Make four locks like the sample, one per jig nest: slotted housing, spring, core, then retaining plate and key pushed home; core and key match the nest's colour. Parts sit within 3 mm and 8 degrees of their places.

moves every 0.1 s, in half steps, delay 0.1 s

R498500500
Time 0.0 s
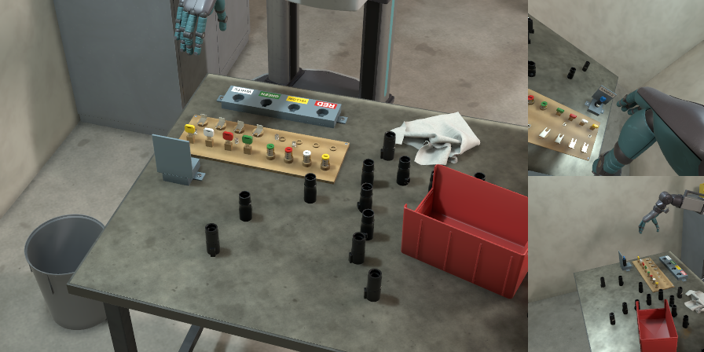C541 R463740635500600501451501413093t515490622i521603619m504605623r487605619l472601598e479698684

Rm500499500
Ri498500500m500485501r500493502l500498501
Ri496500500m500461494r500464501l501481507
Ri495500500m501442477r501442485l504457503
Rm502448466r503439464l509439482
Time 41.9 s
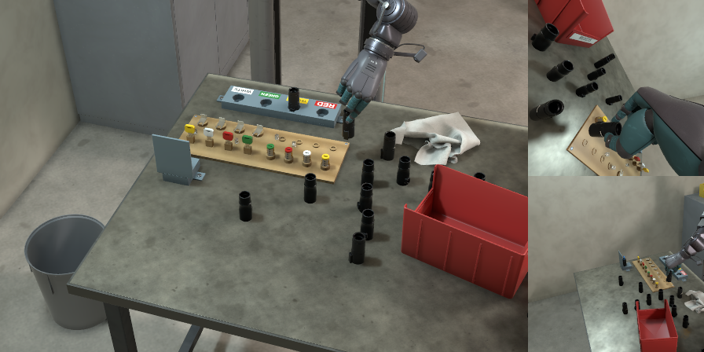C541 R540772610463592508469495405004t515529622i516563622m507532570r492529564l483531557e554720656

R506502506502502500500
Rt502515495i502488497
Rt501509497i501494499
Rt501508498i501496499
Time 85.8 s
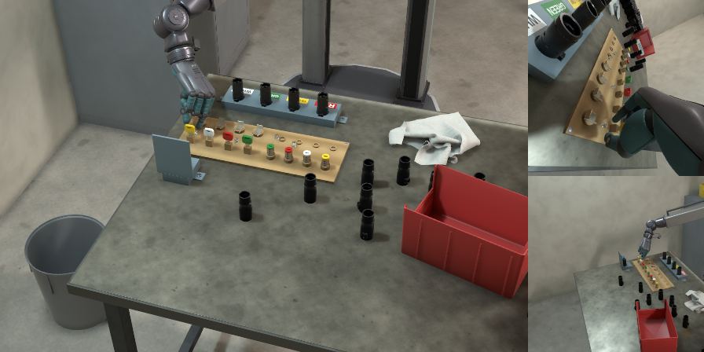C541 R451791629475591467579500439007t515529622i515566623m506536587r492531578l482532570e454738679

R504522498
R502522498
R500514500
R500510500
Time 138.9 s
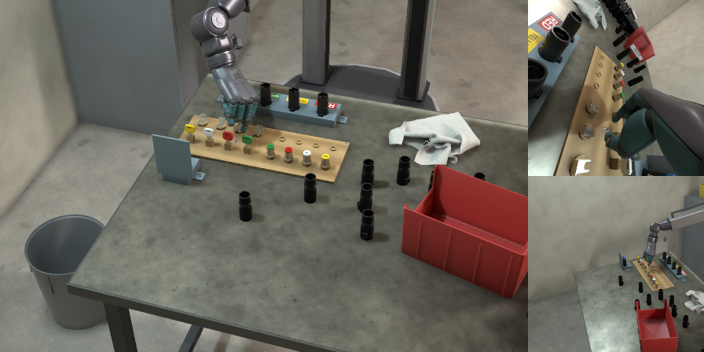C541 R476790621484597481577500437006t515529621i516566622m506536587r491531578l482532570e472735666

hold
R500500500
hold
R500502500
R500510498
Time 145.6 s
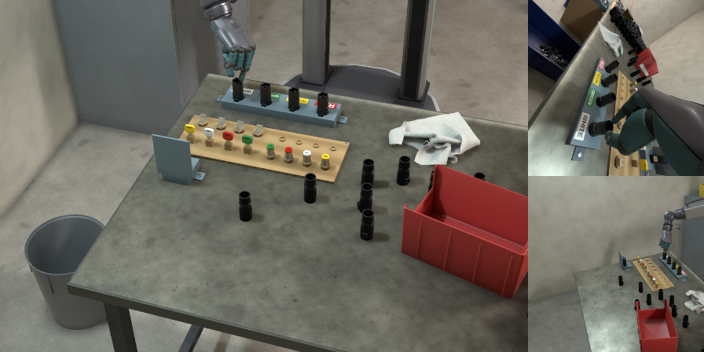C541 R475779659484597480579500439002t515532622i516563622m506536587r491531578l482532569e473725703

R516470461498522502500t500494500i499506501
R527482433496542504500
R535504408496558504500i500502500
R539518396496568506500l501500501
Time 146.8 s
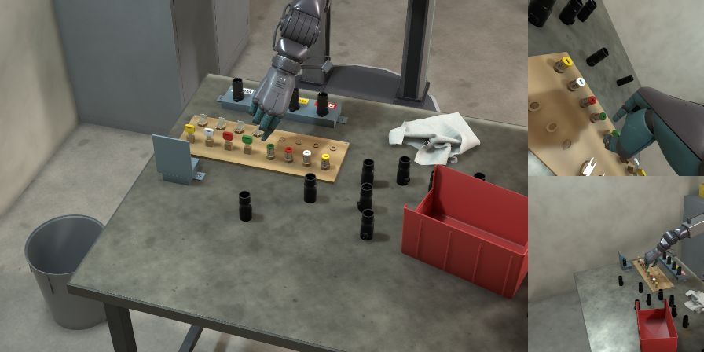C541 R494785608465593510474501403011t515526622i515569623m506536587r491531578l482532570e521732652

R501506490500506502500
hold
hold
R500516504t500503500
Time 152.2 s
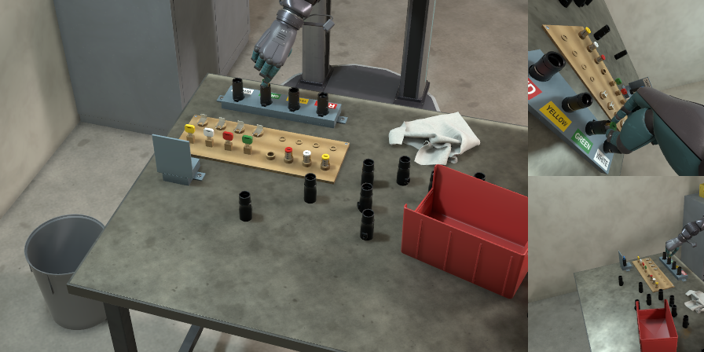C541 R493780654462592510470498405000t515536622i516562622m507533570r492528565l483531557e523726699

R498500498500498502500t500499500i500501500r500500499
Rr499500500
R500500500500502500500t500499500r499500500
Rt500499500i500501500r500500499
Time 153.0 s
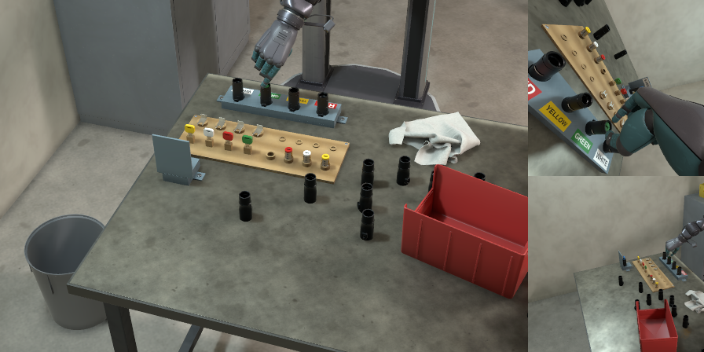C541 R493779654462592510470498405005t515530621i516568622m507533571r492528567l483531558e523726699

Ri499501500m499503511r499501506l499501509
Ri500499500l500501506
Ri500498500m499502507r500501503l500501506
R498498498i500499500m500501503r500501503
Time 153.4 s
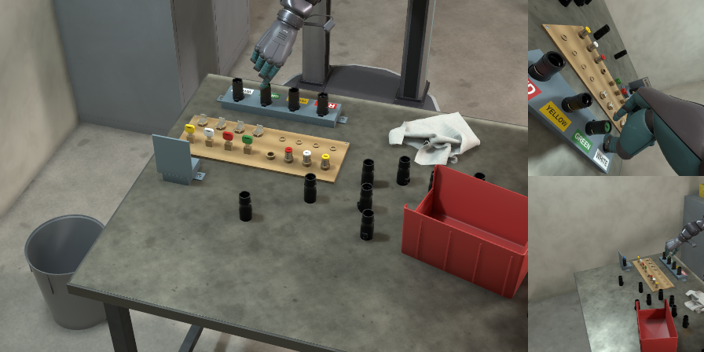C541 R493779654462592510470498405011t515526622i515570623m506535583r491529574l482531567e523726699

R501484486m500501502
R504470468m500501502r500501502l500501502
R511480439
R518498413500500498500m500500501
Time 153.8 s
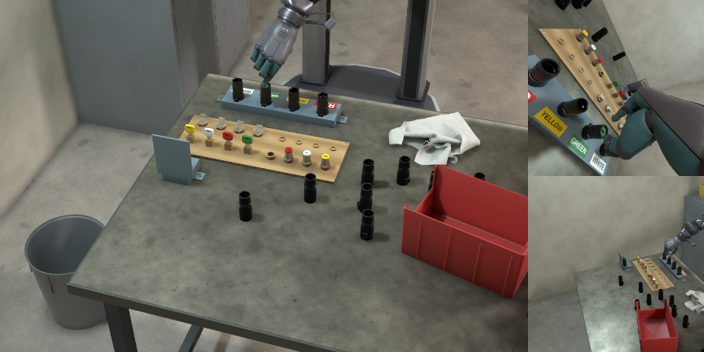C541 R494775649462592510470498405011t515526622i515569623m506536586r491531578l482532570e524723692

R523514401
R523520401500500498500
R523522401500500498500
R523522401
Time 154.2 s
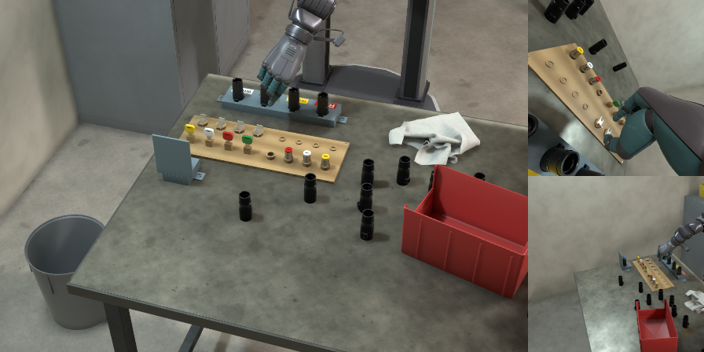C541 R499779628463592511469499405011t515526622i515569623m506536587r491531578l481532570e527726671

R523522403500500498500
R521522405
R516524423
R511526447500500500500
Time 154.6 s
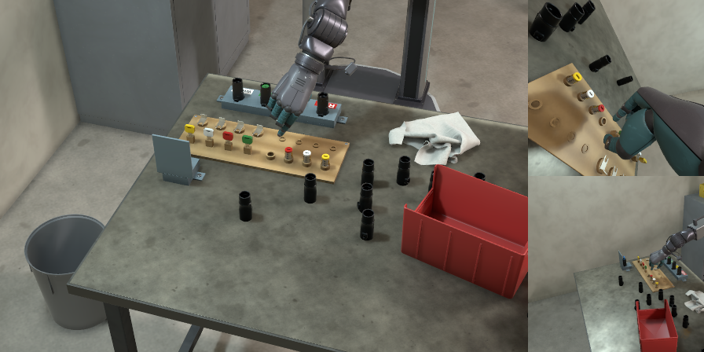C541 R504783607464592512469500405011t515526622i515569623m506536587r491531578l481532570e531731651

R507518474
R502506492
hold
hold
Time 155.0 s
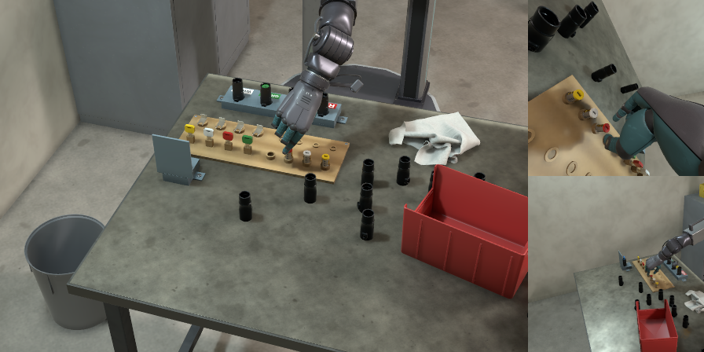C541 R505786602464592512469500405011t515526622i515569623m506536587r491531578l481532570e531733648

R498516502t500502500i500497500
R498528504t500505500i501493499
R498520502t500505500
R498506500t500505500
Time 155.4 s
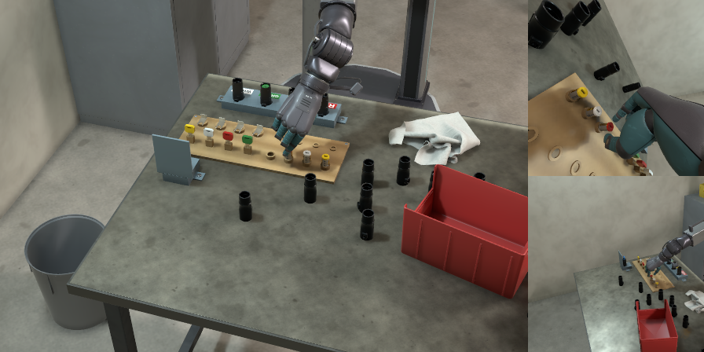C541 R505790603464592512469500405006t515529622i516565623m506536587r491531578l481532570e531736648

Rt500504500i500501500
Rt500504500
Rt500505500
hold
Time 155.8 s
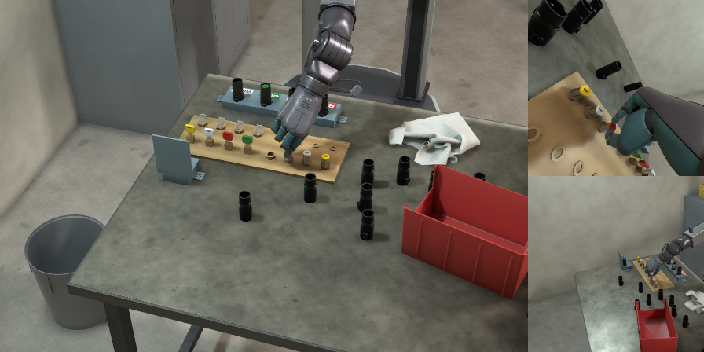C541 R505790603464592512469500405001t515534622i516564622m506536587r491531578l481532570e531736648

Rt500505500i500501500
Rt500503498m500500499r500500499l501500500
Rt501507497i501495499m500499496r500499496l501500498
Rt501509496i501490498m500498496l502499496
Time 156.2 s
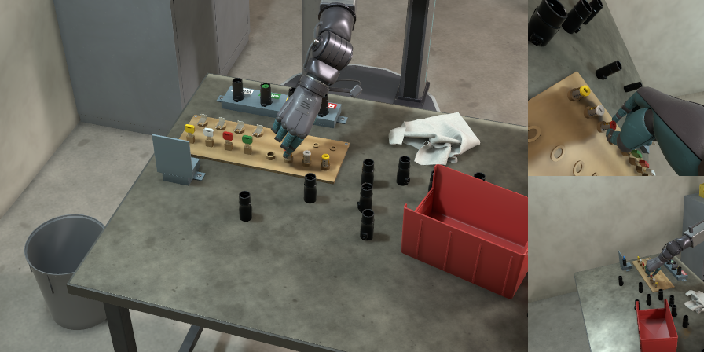C541 R505790603464592512469500405000t515537622i516566622m506536586r491531578l482532570e531736648

Rm500498496r500499496
Rm500498496r500499496l502499496
Rt501508497m500498496r500499496l501499496
R500496500m501499496r500499496l501499496
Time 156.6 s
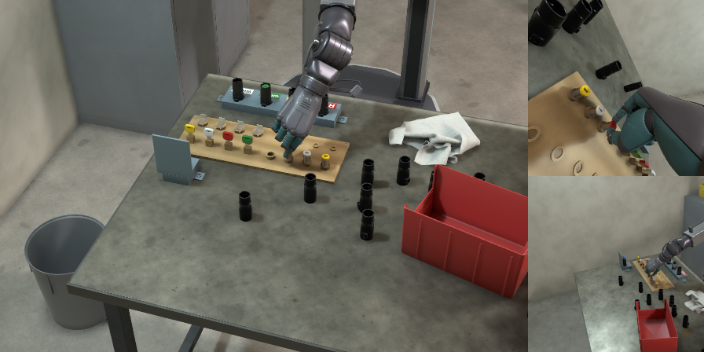C541 R505790603464592512469500405000t515538621i516564622m506534581r492530574l483531565e531736648

R500478500m501499496r500499496l501500496
R500458502m500499496r500499496l501500496
R509456522m500499496r500499496
R522468545m500499496r500499496l500500498
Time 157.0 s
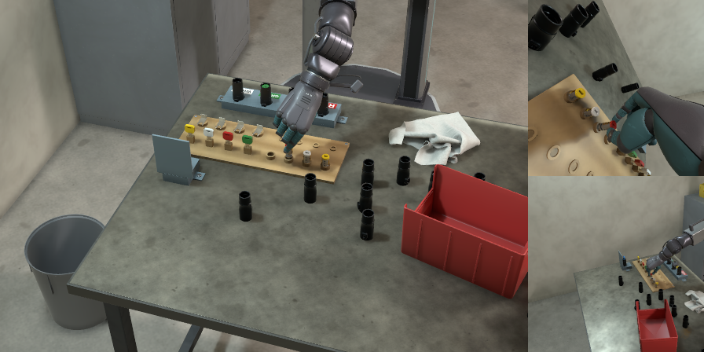C541 R506784603464592512469500405000t515538621i516564622m507533577r492529569l484530560e532730650

R534472568m500499496r500500496l500500498
R540468582
R543464588m500500497r500500497l500501499
R545464588
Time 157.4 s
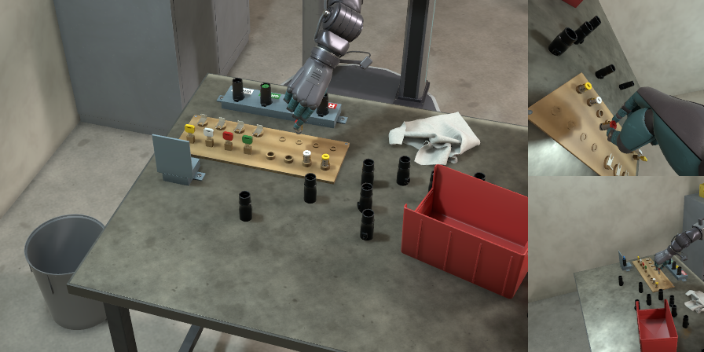C541 R513778619464592511469500405000t515538621i516564622m507532573r492528566l483530557e540724667

R545468588
R545472588m500500498r500501498
R536490572
R525510553
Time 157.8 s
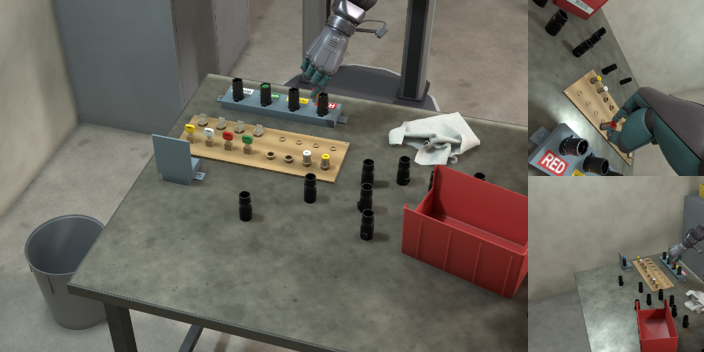C541 R523771638464592511469499405000t515538621i516564622m507532570r492529564l483531556e548719685

R513514527
hold
hold
hold
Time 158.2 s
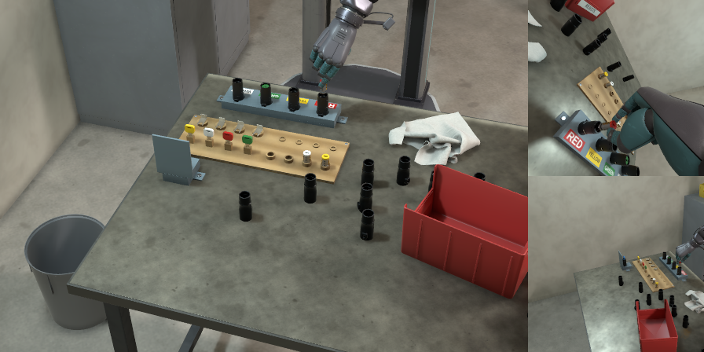C541 R526773643464592512469500405000t515538621i516564622m507532570r492529564l483531556e550720689

R498500500
R498502502498502500500
R498504502494502500500
R500504502492500502500
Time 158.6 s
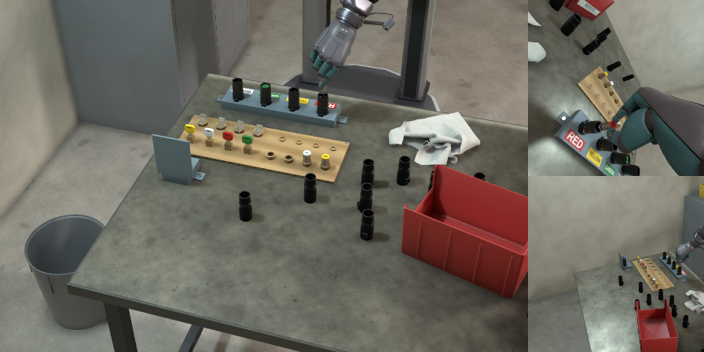C541 R526773643464593510468498405000t515538621i516564622m507532570r492529564l483531556e550721689

R500504502492500502500
R498506502
R498510502498500500500
R498512500498500500500
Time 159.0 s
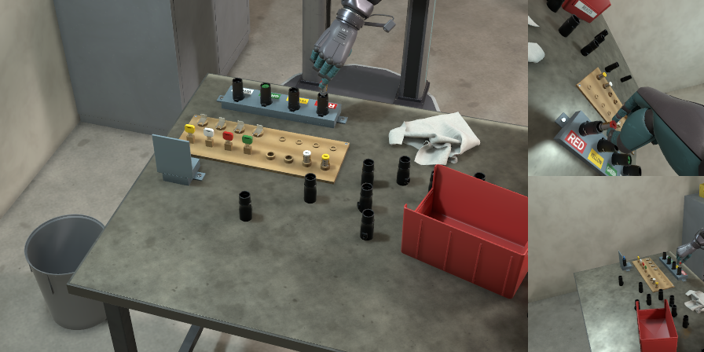C541 R526775643463592507468494405000t515538621i516564622m507532570r492529564l483531556e550723692

R498512500
R498512500
R498512500
R498510500
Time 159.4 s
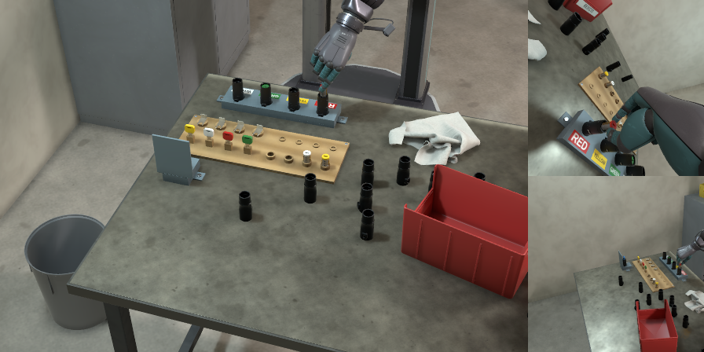C541 R526777643462592506468493405000t515538621i516564622m507532570r492529564l483531556e551725692

R498510500
R498510498
hold
R498502500
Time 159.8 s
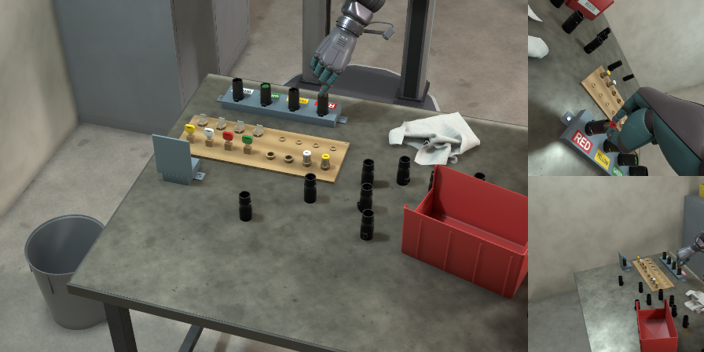C541 R526779643462592506468493405000t515538621i516564622m507532570r492529564l483531556e550727692

hold
hold
hold
R498500500500498500500t501505499i501494499
Rt500501500i500499500r500500499
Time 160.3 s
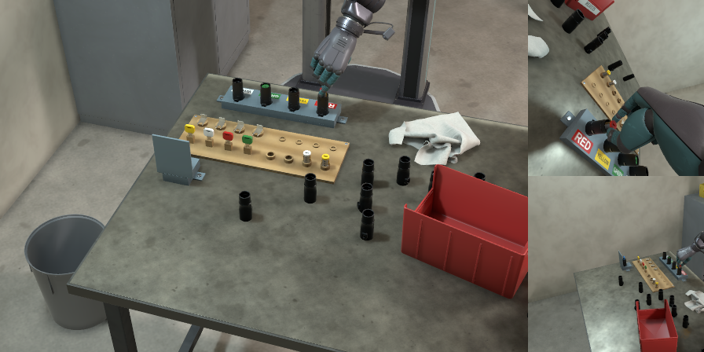C541 R526779644462592506468493405000t515538621i516565622m507532570r492529564l483531556e550727692

Rt500499500i500501500r500499500
R498500498500502500500r499500500
Rt500499500i500501500r500501500
Ri500501500r500501500
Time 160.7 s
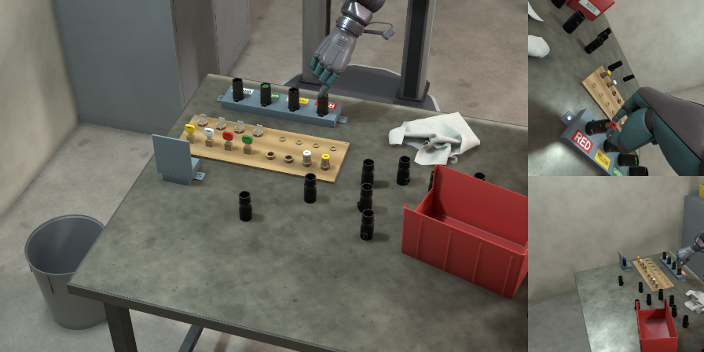C541 R526779643462592506468493405000t515536622i516566622m507532570r492529564l483531556e551727692

Rt500498500i500502500
Rt500498500i500502500m500500501
Rt500493500i499504500m500500503r499500503l499501504
Rt500492500m499502511l500500506
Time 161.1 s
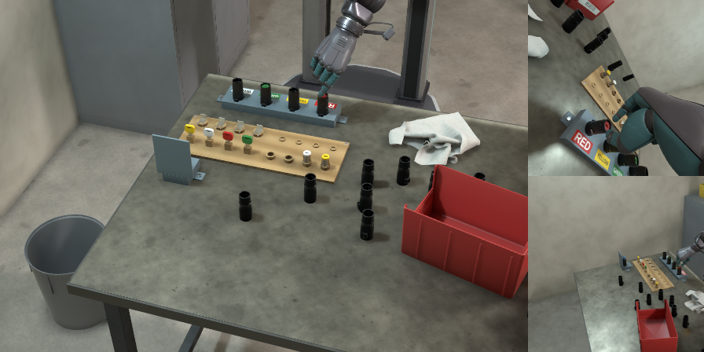C541 R526779643462592506468493405001t515534622i516568622m507532570r492529565l483531557e551727692

R498498498m500501508r499501510l500500510
R497482488t500496500m500501508l500500506
R497468474i500499500m500501506r500501507l500500506
R495478444502500500500i500498500r500501503l500500504
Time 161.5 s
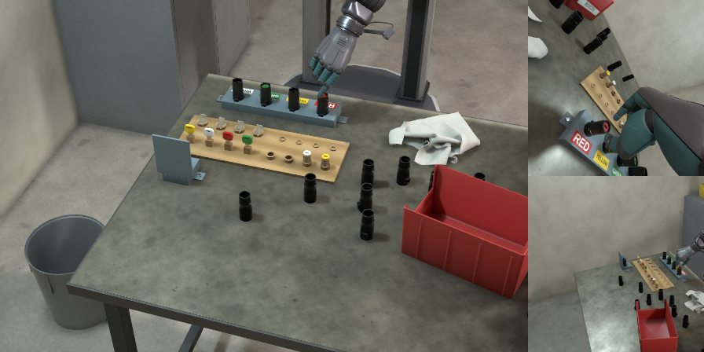C541 R526777642462592506468493405010t515527622i515571622m507533580r491530575l482531565e550724689

R496500418504500498500r500501503l500501505
R497516404504500498500m500501503l500501502
R495522404m500501502l500501502
R495522404502498498500m500501502
